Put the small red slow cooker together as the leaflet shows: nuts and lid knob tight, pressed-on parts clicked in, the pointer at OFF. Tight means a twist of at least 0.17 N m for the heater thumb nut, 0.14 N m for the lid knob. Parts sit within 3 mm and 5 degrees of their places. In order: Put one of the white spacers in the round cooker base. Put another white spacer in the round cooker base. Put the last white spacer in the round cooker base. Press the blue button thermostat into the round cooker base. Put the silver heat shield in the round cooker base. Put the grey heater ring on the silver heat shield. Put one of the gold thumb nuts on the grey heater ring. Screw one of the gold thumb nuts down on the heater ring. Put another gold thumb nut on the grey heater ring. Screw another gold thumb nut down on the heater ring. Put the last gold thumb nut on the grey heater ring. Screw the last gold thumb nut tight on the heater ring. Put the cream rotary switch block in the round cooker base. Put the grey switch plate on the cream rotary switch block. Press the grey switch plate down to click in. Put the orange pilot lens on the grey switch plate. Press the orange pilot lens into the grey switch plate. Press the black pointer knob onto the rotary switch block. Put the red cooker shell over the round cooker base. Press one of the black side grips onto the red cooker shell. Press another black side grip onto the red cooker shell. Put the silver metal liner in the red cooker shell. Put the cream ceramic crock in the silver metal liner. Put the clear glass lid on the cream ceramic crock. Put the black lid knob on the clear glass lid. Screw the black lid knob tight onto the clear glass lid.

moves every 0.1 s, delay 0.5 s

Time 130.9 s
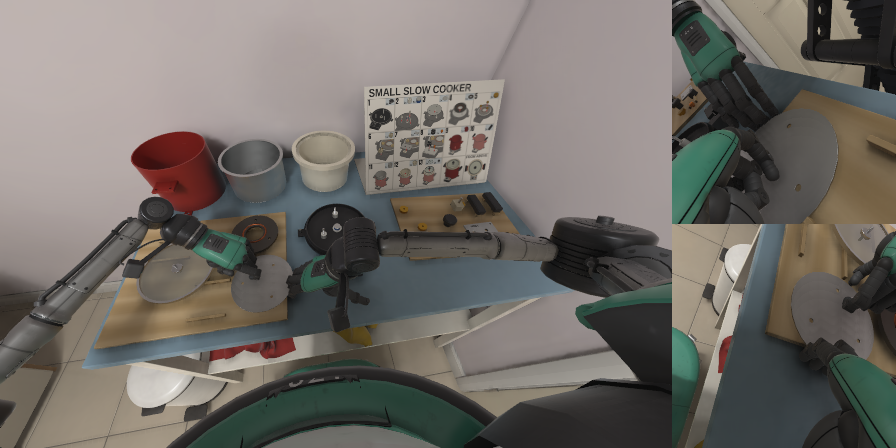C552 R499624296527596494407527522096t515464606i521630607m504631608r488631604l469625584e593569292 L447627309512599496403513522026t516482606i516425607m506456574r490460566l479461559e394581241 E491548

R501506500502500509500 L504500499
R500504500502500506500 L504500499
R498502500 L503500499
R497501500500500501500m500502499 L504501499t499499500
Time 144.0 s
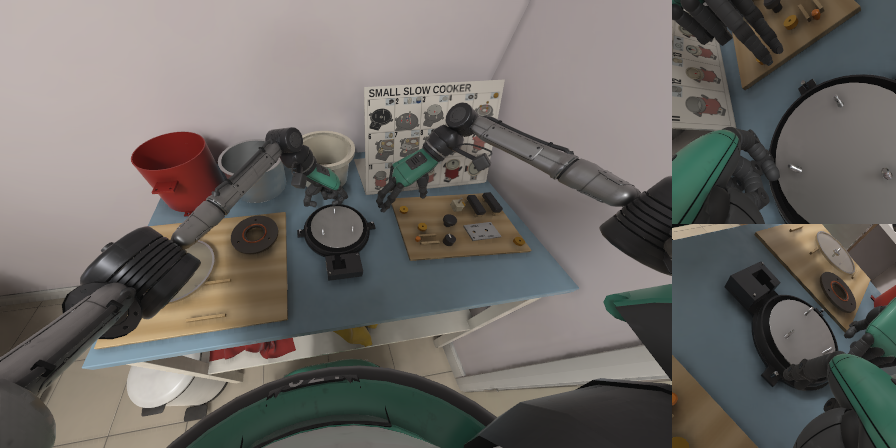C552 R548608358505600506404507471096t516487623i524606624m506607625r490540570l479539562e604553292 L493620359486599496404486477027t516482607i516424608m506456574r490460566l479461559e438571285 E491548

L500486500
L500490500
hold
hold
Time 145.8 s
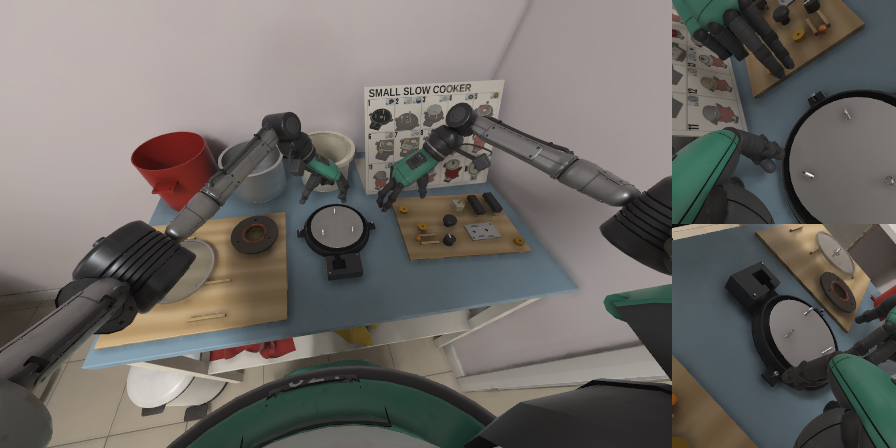C552 R548608358505600506404507471096t515487623i524605625m506606625r490540566l478539560e604553292 L493612359486599496404486477096t516511623i523395624m506397626r490460566l479461559e437569286 E491548

R514478496498506514500t499511500m500488500 L460490485501497495500t500487500i500511500m500513500
R516480495497508516500t499510500i500492499m500488500 L452494481500496494500t500489500i500512500m500513500
R516480495497509516500t500511500i500489500m500488500 L451494481500497495500i500505500m500511500
R517480495497508517500t500513500i500488500m500488500 L452495482500497495500i500505500m500505500
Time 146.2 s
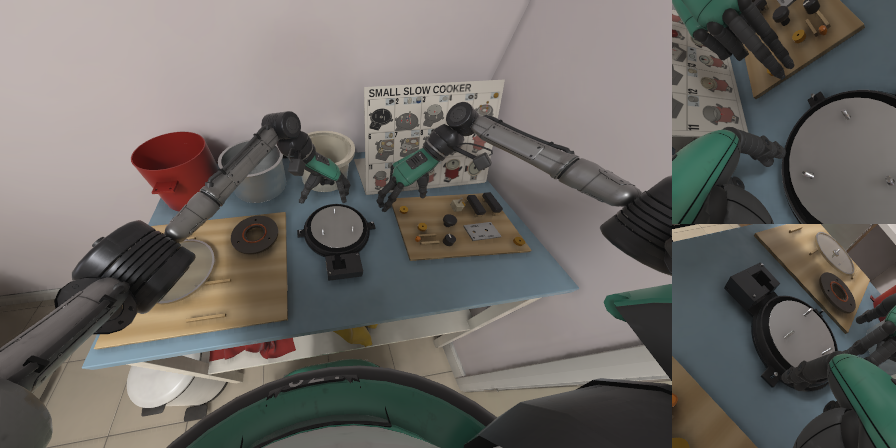C552 R548604357504600505404505472096t516489623i523601626m506604625r490540566l478539560e605551291 L492609359486599497404486477094t515507624i524399625m506396625r490460566l479461559e435568286 E491548

R518481495496508517500t500511500i500488500m500488500 L456495484500497495500t500497500i500501500m501500500
R517482496496508517500t500510500i500490500m500493500 L465496487500498496500t500489500i500506500m500503500r500500498l500500499
R516482496497508517500t500508500i500495500m500495500 L476497491499499498500t500499500i500501500m500501500r500501500l500500501
R516483495497508516500t500503500i500497500m500496500 L488499495499499499500t500503500i500501500m500502500r500500501l500500501
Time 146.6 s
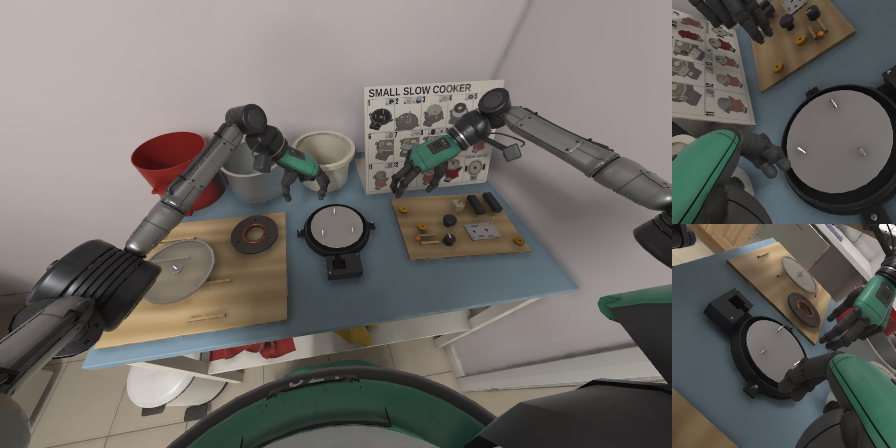C552 R554595356484599503403485482070t515504625i523589625m506588625r490540566l478539560e612550284 L476604353493600498404493472062t515491624i524415625m506413625r490460566l479461559e419574277 E491548

R515484495497507515500t500499500i500499500m500499500 Li500499500r500500501
R512487496498506512500t500505499i500496499m500496499r500500499l501500499
R508491498499504508500t500502500i501500500m500499500l501500500 Lt500501500
R504496499499502504500t500506499i500498500m500497499l500500499
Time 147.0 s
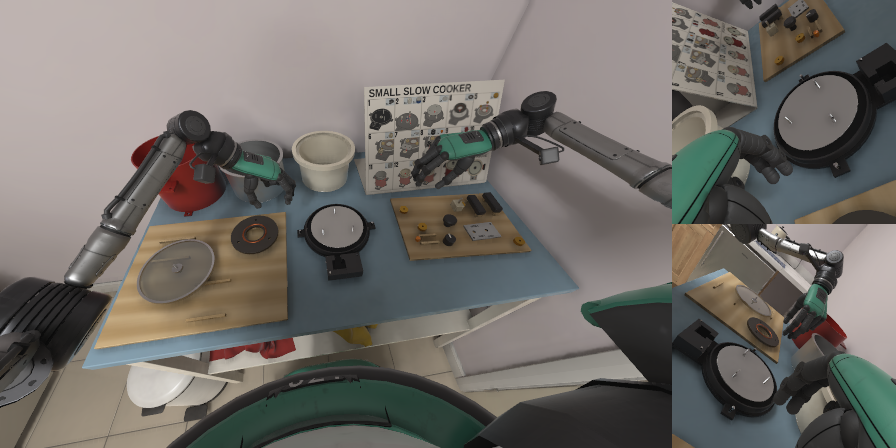C552 R560586354460592502409460494042t515518625i523574625m506576625r490540566l478539560e618548276 L459602347499600499405499469050t515483624i524419625m506418625r490460565l479461559e408576268 E491548

R501499500t500499500i500501500m500501500l500500501
Ri500501500l500500501
Rl501500500
L500501500t500498500i500502500m500502500
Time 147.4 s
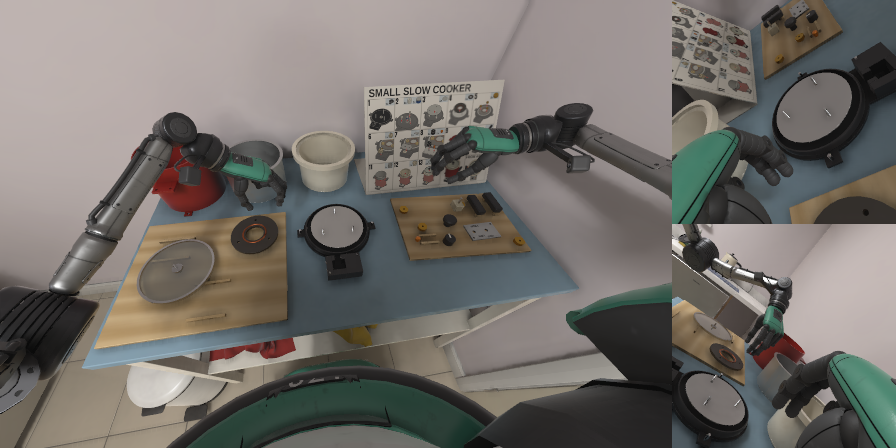C552 R565579352443582504418443504035t515521624i523571625m506572625r490540566l479539560e621546271 L458602346500600498405499468055t515488624i524418625m506418625r490460566l479461560e407576267 E491548

L500508498t500494500i500503500r500500499l500500499
Rr500500501 L500517495t500498500i500502500r500500499
L499527492r499500500
L499533491501500500500r500500501e495509485
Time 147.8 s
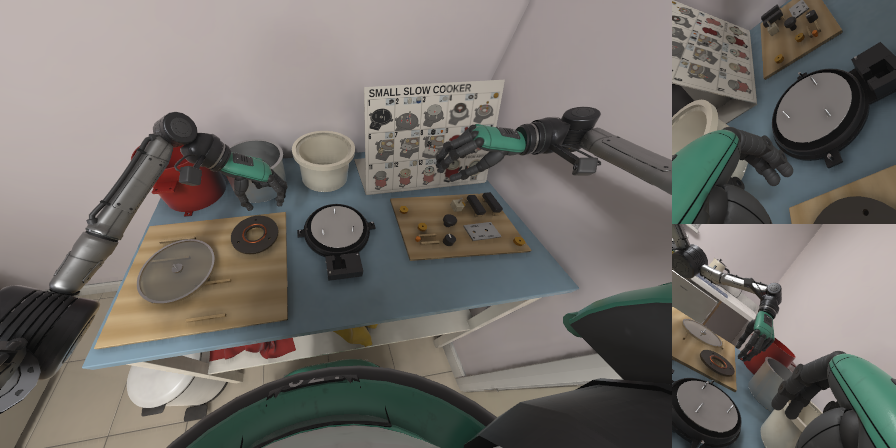C552 R566578352441581504420441506035t515522624i524572625m506572625r490540566l479539560e621546271 L458602346500600498405499468055t515488624i524418625m506418625r490460566l479461560e408576267 E491548

L499531493l500500501
L499526496
L500521498
L501515499
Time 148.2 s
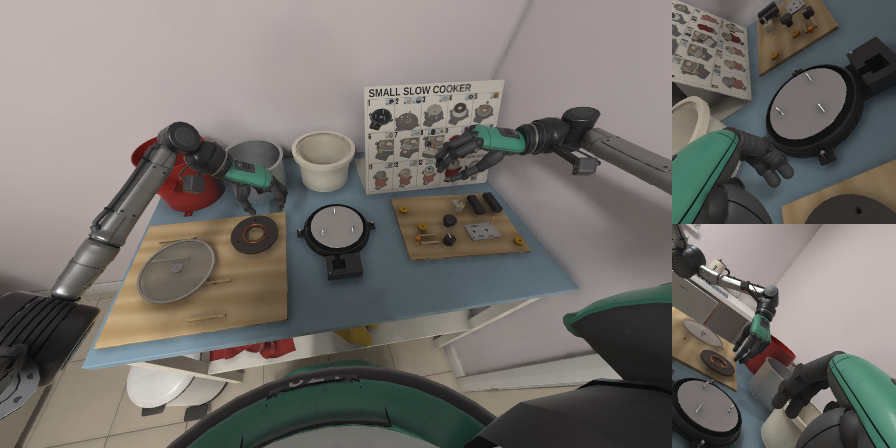C552 R566578352441581504419441506036t515521624i524572625m506572625r490540566l479539560e621546271 L458609344500600498405499468050t515485624i524421625m506420625r490460566l479461559e407579264 E491548

L500508500
L500502500
hold
hold
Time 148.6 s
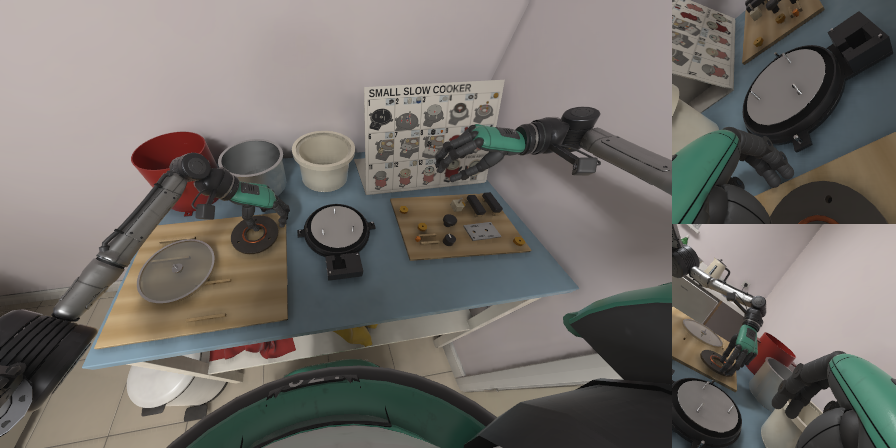C552 R566578352441581504419441506036t515521624i524572625m506572625r490540566l479539560e621546271 L457621342500600498405499468050t515486624i524421625m506420625r490460567l478461560e407582260 E491548

hold
Lt500497500i500503500m500502500
Lt500495500i500505500m500505500
Li500505500
Lt500496500i500505500m500505500
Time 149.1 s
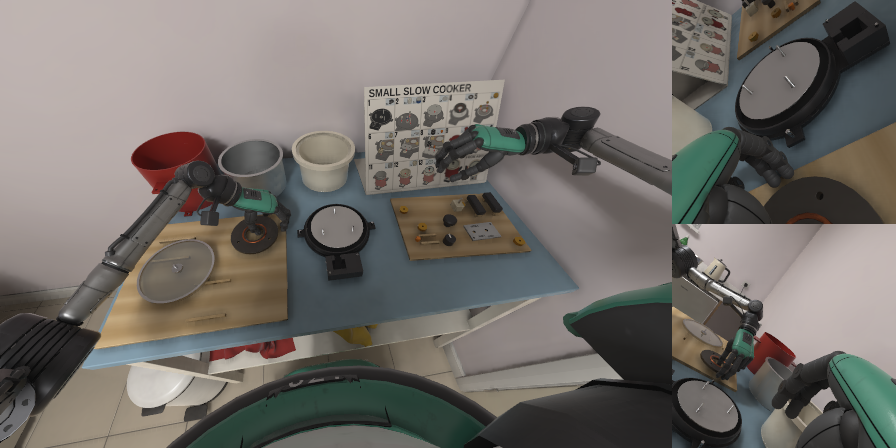C552 R566578352441581504419441506036t515521624i524572625m506572625r490540566l479539560e621546271 L457623342500600498405499468050t515486624i524421625m506420625r490460567l478461560e407582260 E491548

Lt500496500i500505500m500505500
Lt500496500i500505500m500505500
Lt500496500i500502500m500505500
Lt500501500i500500499m500502500
Lt501489498i499506499m500504499r500500498l501500499
Lt502477494i499512497m499509496r500500497l501500497
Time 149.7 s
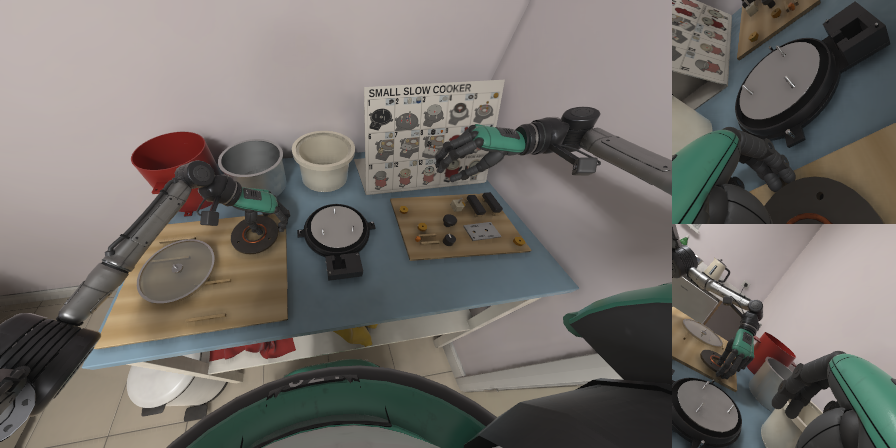C552 R566578352441581504419441506036t515521624i524572625m506572625r490540566l479539560e621546271 L457623342500600499405499468039t515481624i524427625m506426625r490460567l478461560e407582260 E491548

Lt503468490i498516496m499514495r500500497
Lt503470490r500500497l501500497
Lt503470490i498517496m500515495r500500497l501500497
Lr500500497
Lr500500497l500500498
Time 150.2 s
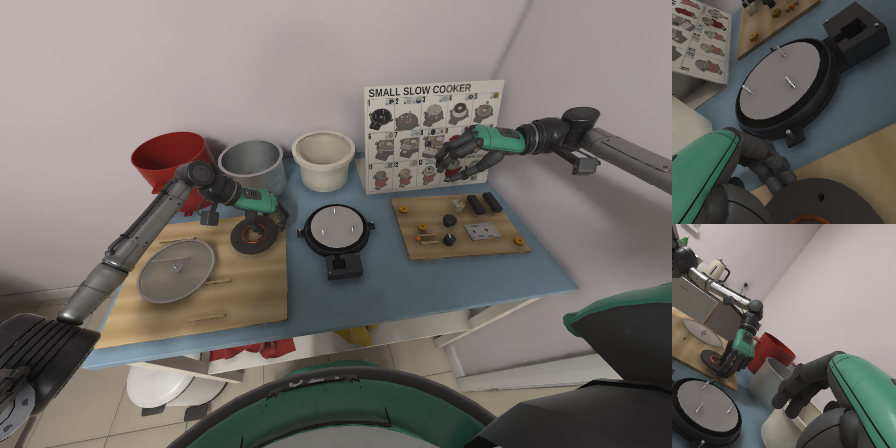C552 R566578352441581504419441506036t515521624i524572625m506572625r490540566l479539560e621546271 L457623342500600499405499468033t515478624i524430625m506430625r490460566l479461559e407582260 E491548

hold
L500496500r500499497l500500498
L500493500
L500491500
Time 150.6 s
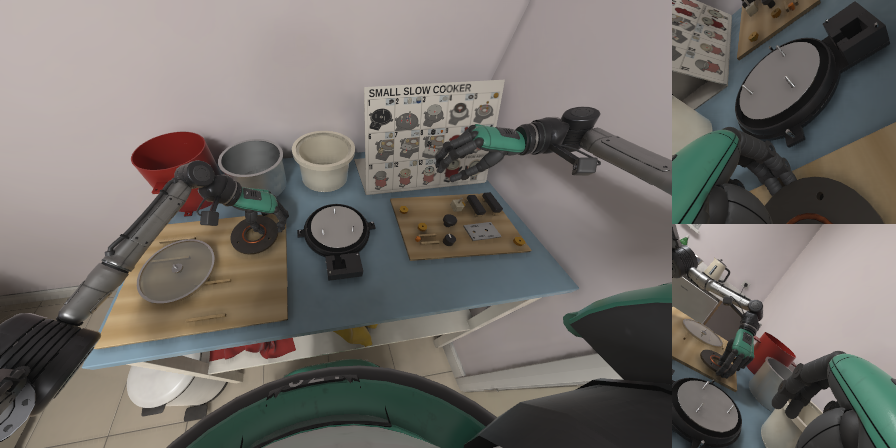C552 R566578352441581504419441506036t515521624i524572625m506572625r490540566l479539560e621546271 L457623342500600499405500468031t515476624i524430625m506431625r490460562l479461555e407582260 E491548

L500491500t504469489i498516495m499514495r499499499l500499499
L500493500
hold
Lt503469489r500499499l500499499
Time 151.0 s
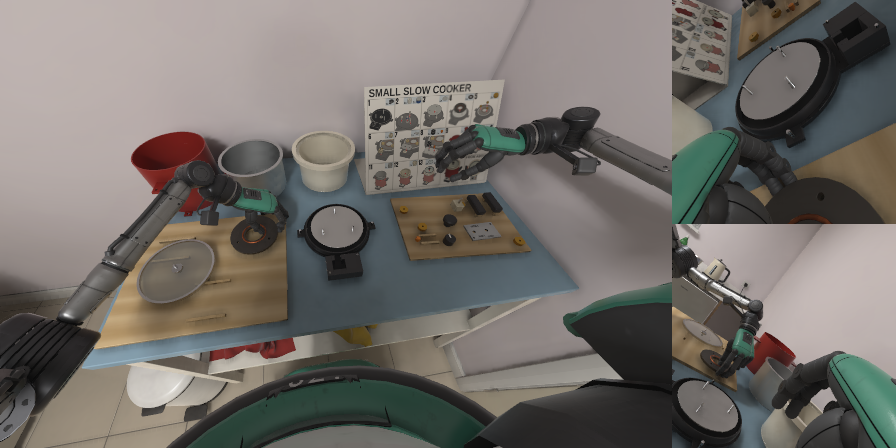C552 R566578352441581504419441506036t515521624i524572625m506572625r490540566l479539560e621546271 L458622342500600498405500468031t515477624i524431626m506431625r491460558l479461553e407582260 E491548

L500499500500500501500
hold
Lr500499499l500499500
L501498500
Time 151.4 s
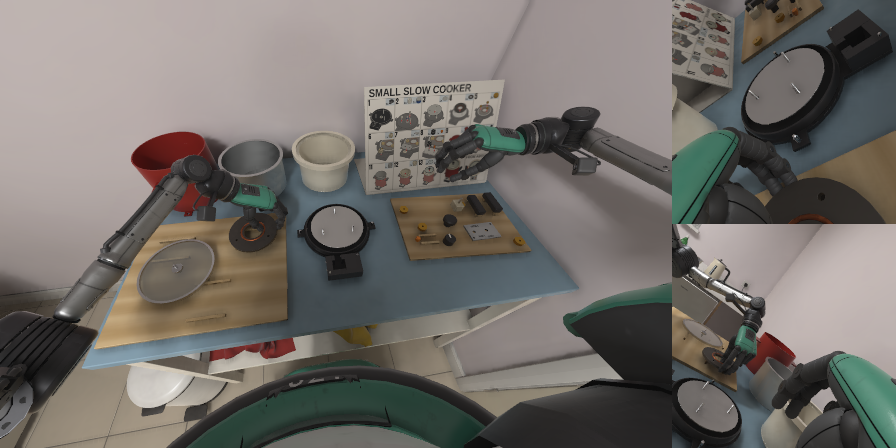C552 R566578352441581504419441506036t515521624i524572625m506572625r490540566l479539560e621546271 L457619342500600499405500468031t515477624i524431626m506431625r490459557l479460552e407581260 E491548

L502489500
L506481500
L521484502
L538492504
